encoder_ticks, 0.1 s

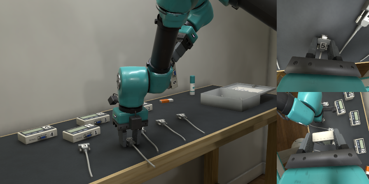R joints -19 30 100 32 30 -83, 619 -22 265, 29 66 -70, 95 -31 10, 59. L joints -10 50 105 -40 25 13, 668 131 17, 14 -9 -99, -54 -84 0, 32. Camera 125 895 369, 54 -81 -21, -84 -55 -2
1832,2385,3183,2408,2392,1104,59,1933,2616,3238,1591,2335,2192,32

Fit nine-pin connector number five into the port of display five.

1828,2389,3181,2407,2389,1107,49,1928,2604,3238,1607,2346,2179,22
